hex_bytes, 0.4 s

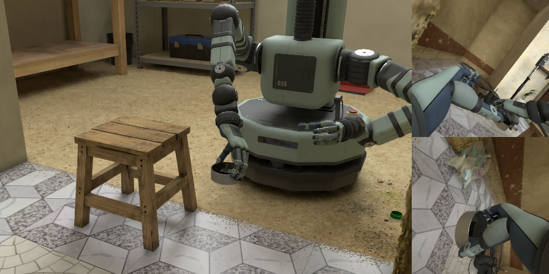R 64 448 957, -34 91 -26, 60 -1 -80, 76, tips 13 -8 104, 18 80 106, 3 81 105, -10 79 102. L 273 352 1008, -99 -3 -15, -16 14 98, 81, tips 13 10 103, 18 -89 104, 3 -89 105, -11 -90 102. Camera 699, 0 35 94, 100 -1 0

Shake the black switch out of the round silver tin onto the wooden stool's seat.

5F84F25308077F981B3ED7ED7F97FE8008008008008008008067EF804800800800800800800000800800800800800800800800800800800800
